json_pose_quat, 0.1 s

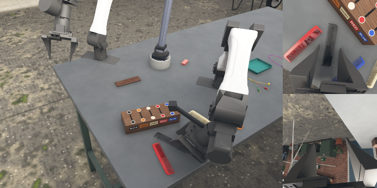R 317 -323 132, 60 14 -79, -48 85 -21, 75. L 451 207 36, -10 -50 -86, -98 19 0, 48. Camera 942 286 612, -72 -29 -63, -38 92 1
{"right": {"position": [0.317, -0.323, 0.132], "rotation": [0.326, -0.273, 0.905, -0.020], "gripper": 0.075}, "left": {"position": [0.451, 0.207, 0.036], "rotation": [0.204, 0.613, -0.745, 0.167], "gripper": 0.048}}

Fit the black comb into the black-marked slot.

{"left": {"position": [0.450, 0.206, 0.036], "rotation": [0.213, 0.610, -0.743, 0.176], "gripper": 0.047}}
